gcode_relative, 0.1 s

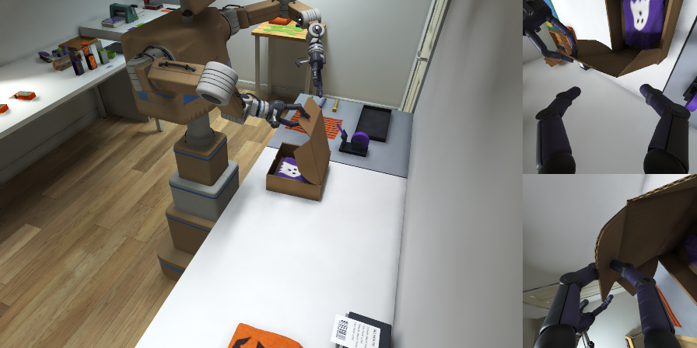R 477 -29 311, 83 48 -29, -32 -2 -95, 0, tips 0 -9 146, 0 7 146. L 472 160 338, 32 -71 -63, 7 68 -73, 90, tips 0 54 146, 0 -53 147. Base. Camera 734 -1075 947, -29 71 -64, 93 38 0

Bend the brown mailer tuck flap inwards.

T1 G91 G1 X-0.8 Y0.0 Z-2.2 A0.0 B-2.2 C0.1 S0.0
T2 G91 G1 X0.2 Y0.3 Z-0.2 A0.0 B0.0 C0.0 S90.7
